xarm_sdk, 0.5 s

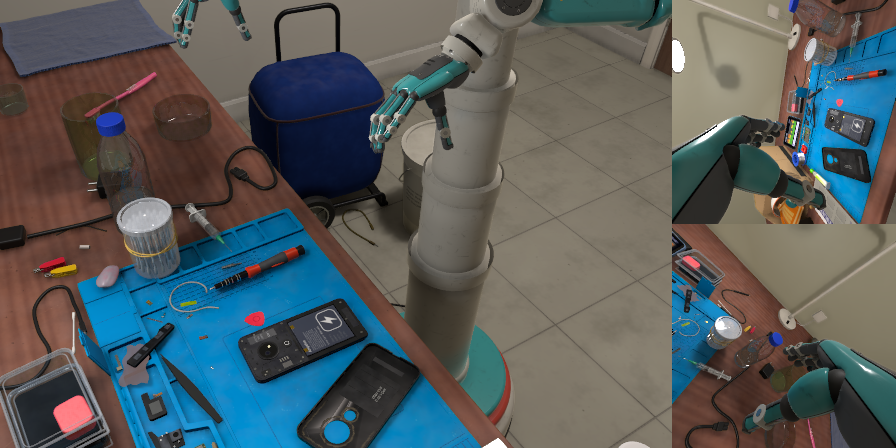R 286 -267 273, 7 3 -100, 69 -73 3, 63, tips 10 -8 81, 14 69 82, 3 70 83, -8 70 80, -19 69 68. L 348 20 243, 35 13 -93, -59 80 -11, 63, tips 10 8 81, 14 -69 82, 3 -70 83, -8 -70 80, -19 -69 68. Camera 867 194 608, -67 -34 -66, -45 89 0
right.set_servo_cartesian([285.7, -266.6, 273.4, 178.3, -4.1, 43.5])
right.set_gripper_position(850)
right.move_thumb(9.8, -7.6, 81.3)
right.move_index(13.9, 69.4, 82.1)
right.move_middle(2.6, 69.8, 82.7)
right.move_ring(-8.3, 70.1, 80.3)
right.move_little(-18.6, 68.6, 67.6)
left.set_servo_cartesian([348.1, 20.2, 242.8, -173.2, 21.2, -141.1])
left.set_gripper_position(850)
left.move_thumb(9.9, 7.6, 81.3)
left.move_index(13.9, -69.4, 82.1)
left.move_middle(2.7, -69.7, 82.7)
left.move_ring(-8.3, -70.2, 80.2)
left.move_little(-18.6, -68.7, 67.6)

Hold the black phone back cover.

right.set_servo_cartesian([296.4, -277.3, 269.4, 178.5, -5.6, 26.4])
left.set_servo_cartesian([401.3, 36.3, 246.2, -175.9, 29.6, -161.7])
